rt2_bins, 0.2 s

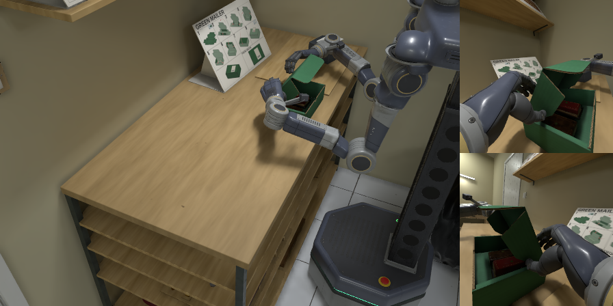R 477 -139 916, 4 78 -63, 65 45 61, 41, tips 19 23 124, 21 79 126, 4 77 125, -12 78 122, -28 80 109. L 473 66 941, 0 -79 -62, -62 49 -62, 46, tips 14 -15 124, 20 -74 125, 4 -77 125, -13 -78 122, -28 -80 109. Base. Camera 68 1361 1762, 33 -70 -64, -90 -43 0

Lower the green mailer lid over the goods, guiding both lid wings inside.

0 128 128 128 128 128 128 132 127 126 128 128 128 128 128 128 128 128 128 128 128 128 128 117 130 139 128 127 123 143 128 128 128 128 128 128 128 128 128 128 128 128 128 128 128 128 128 128
